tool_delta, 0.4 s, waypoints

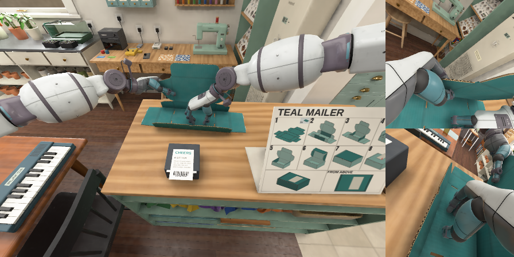R 31 496 488, 5 100 0, -98 5 19, 37, tips 22 29 153, 30 87 154, 5 87 154. L -97 396 587, 91 38 -18, -7 -29 -96, 0, tips 20 -49 152, 27 -65 153, 6 -74 154. Base. Head 2 49. Camera 520, 0 75 66, 100 0 0

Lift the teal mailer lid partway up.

R500500524505500500512t500500500i501524502m500500500 L483503510499499497500t506469485i502517492m500511496 B500500500 E501500
